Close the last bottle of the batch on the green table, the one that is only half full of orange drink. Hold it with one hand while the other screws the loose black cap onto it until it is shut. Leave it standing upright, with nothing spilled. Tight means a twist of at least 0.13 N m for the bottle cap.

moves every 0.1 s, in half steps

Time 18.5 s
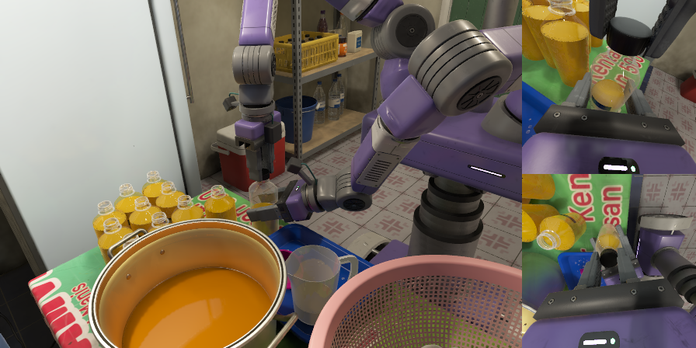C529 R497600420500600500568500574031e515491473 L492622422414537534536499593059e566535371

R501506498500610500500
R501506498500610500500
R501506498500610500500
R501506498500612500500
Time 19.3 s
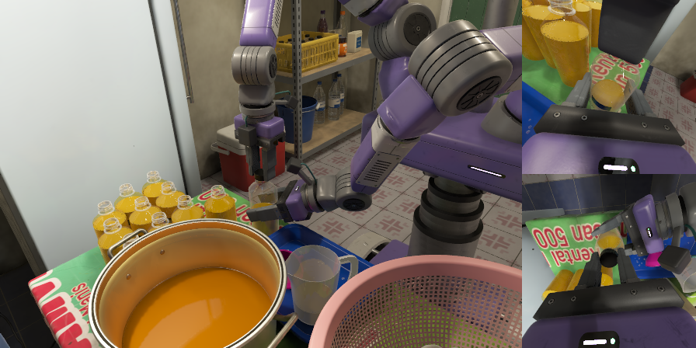C529 R497600420500600500569500428031e519485465 L492622422414537534536499593059e566535372

R499506497500610500500
R499506497500610500500 L502500501
R498506499500610500500
R498506499500612500500
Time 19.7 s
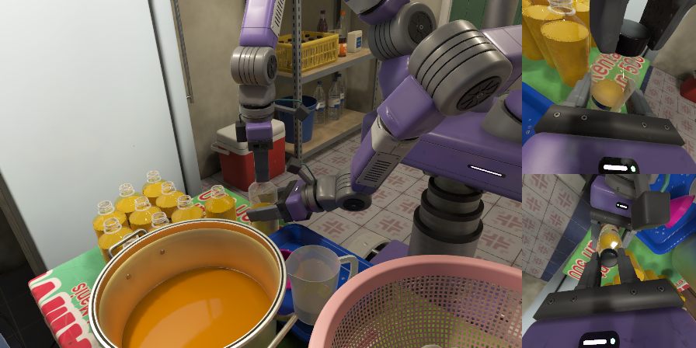C529 R497600420500600500495500400031e522483460 L492622422414537534536499593059e566535372

R500506500500612500500e509496479
R500506500500610500500
R500506500500610500500
R500506500500610500500
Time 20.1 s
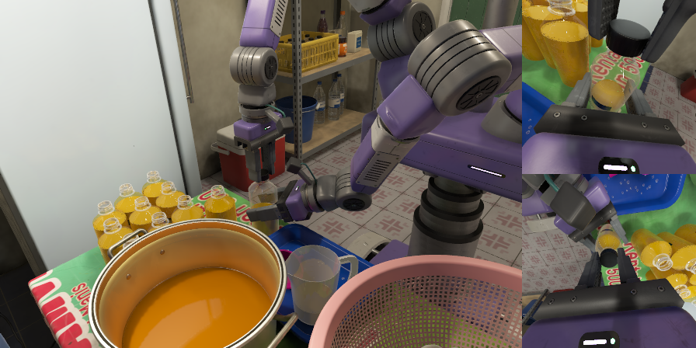C529 R497600419500600500423500436031e525482455 L492622422414537534536500593059e566535372

R500506500500608500500
R500506500500594500500
R500506500500576500500
R500504500500544500500
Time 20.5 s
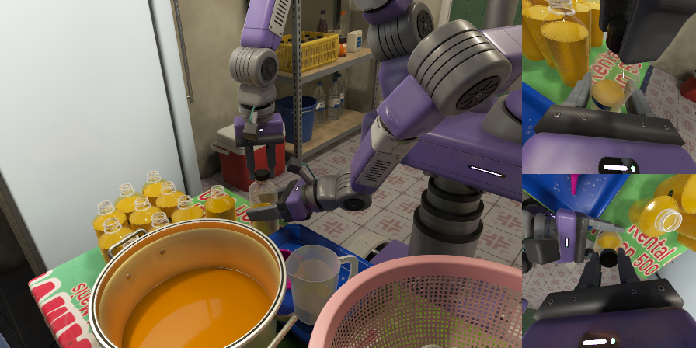C529 R497600419500600500400500499031e528480450 L492622422414537534536500593059e566535372

R500504500500516500500
hold
hold
R500504500500500500512
hold
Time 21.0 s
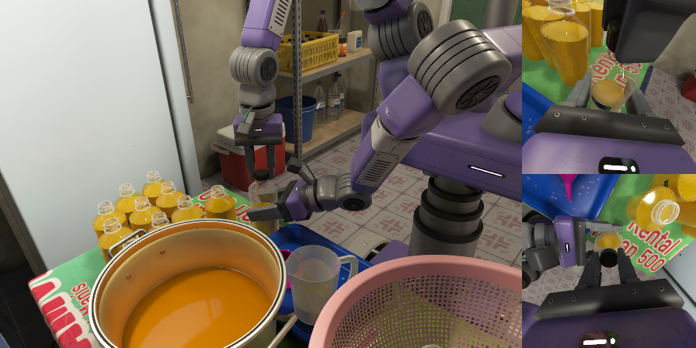C529 R497600420500600500400500506031e528480450 L492622422414537534536500593059e566535372

hold
hold
R500504500
hold
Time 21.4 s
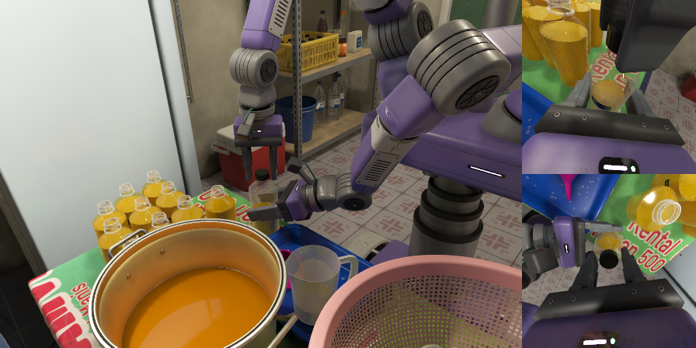C529 R497601420500600500400500506043e528480449 L492622422414537534537500593059e566535372

hold
hold
hold
hold
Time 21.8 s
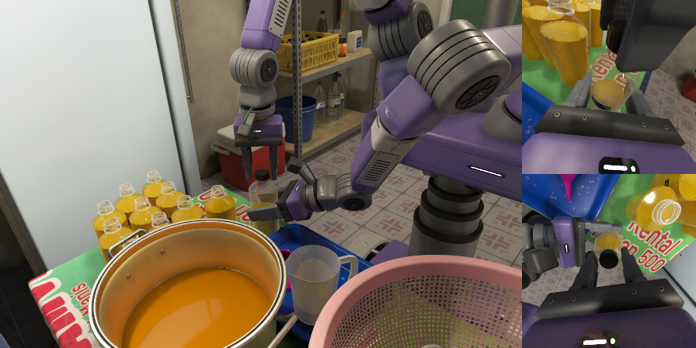C529 R497601420500600500400500506043e528480449 L492622422414537534536500593059e566535372

R500500500500486500500
R500500500500462500500e490504515
R500500500500436500500
R500500500500416500500
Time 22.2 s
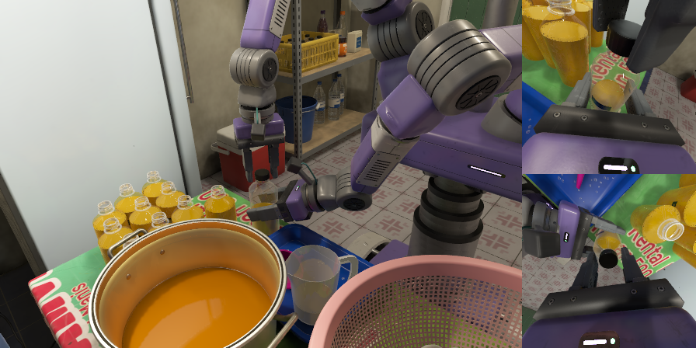C529 R497601420500600500404500471043e526481452 L492622422414537534536500593059e566535372

R500500500501406498500
R500500500501402498500
R500500500500402500500
R500502500500402500500
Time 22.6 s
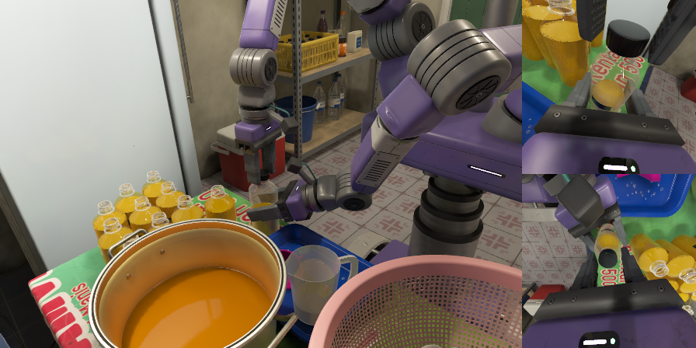C529 R497601419500600500448500414043e524482456 L492622422414537534536500593059e566535372

R502502501500402500500
R500500500500402500500e485510526
R500500500500402500500
R499500502500404500500
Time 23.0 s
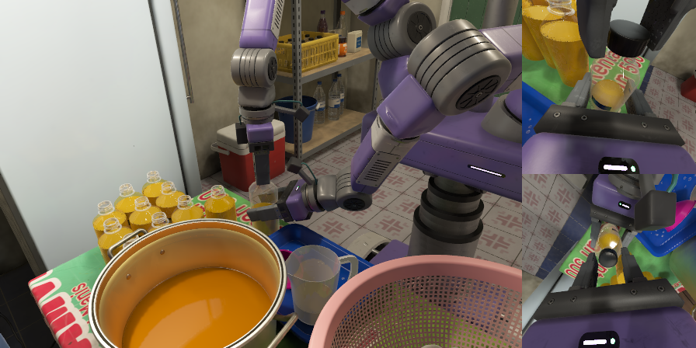C529 R497601420500600500520500402043e521484461 L492622422414537534536500593059e566535372

R500500500501412498500
R500498500500424500500
R500498500500446500500
R500498500500476500500
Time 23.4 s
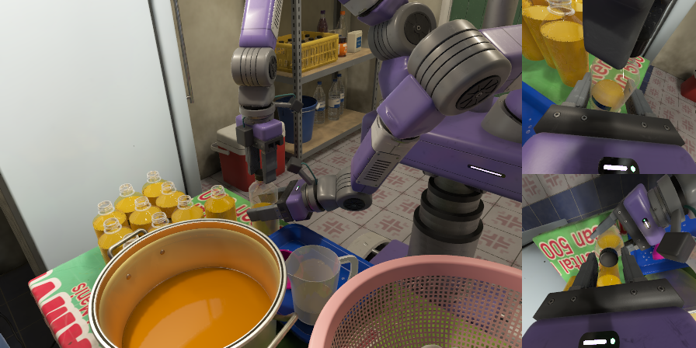C529 R497600420500600500563500423043e519485464 L492622422414537534536500593059e566535372

hold
R500500500
hold
R500500500500500500483
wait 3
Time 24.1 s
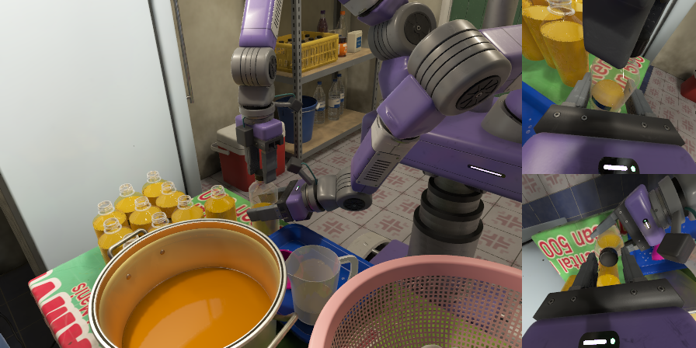C529 R497600420500600500564500423043e519485464 L492622422414537534536500593059e566535372

hold
hold
hold
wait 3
R500500500500526500500
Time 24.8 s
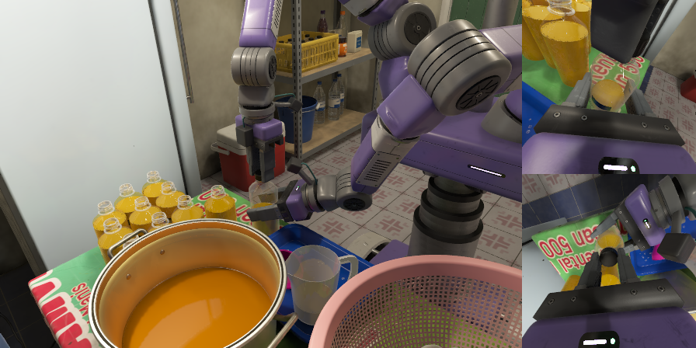C529 R497600420500600500564500423031e519485464 L492622422414537534536500593059e566535372

R500500500500554500500
R501500498500574500500
R501500498500586500500
R501500498500592500500e508494488
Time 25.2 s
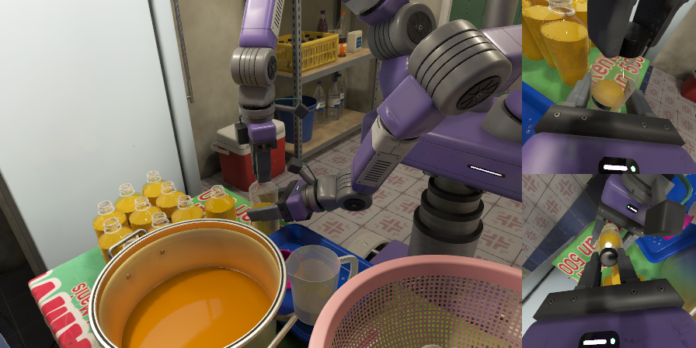C529 R497601420500600500517500401031e521484461 L492622422414537534536500593059e566535372

R500500500500594500500
R500500500498594499500
R501500498499592502500
R501500498499592502500
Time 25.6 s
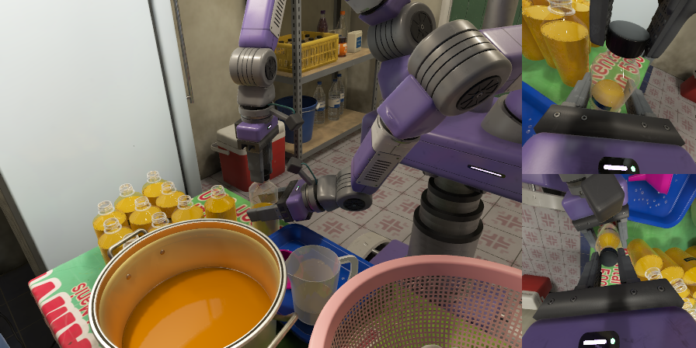C529 R497601420500600500449500414031e523483457 L492622422414537534536500593059e566535372

R501500498500594500500
R498502499500594500500
R499502497500590500500
R501500498500580500500
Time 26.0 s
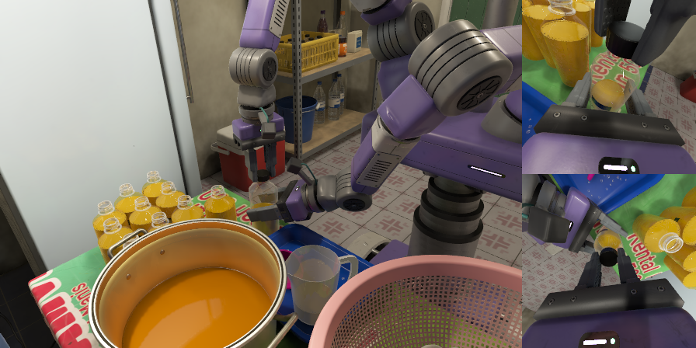C529 R497601420500600500406501466031e526481452 L492622422414537534537499593059e566535371

R501500498499564502500
R498500499499538502500e502500497
hold
hold
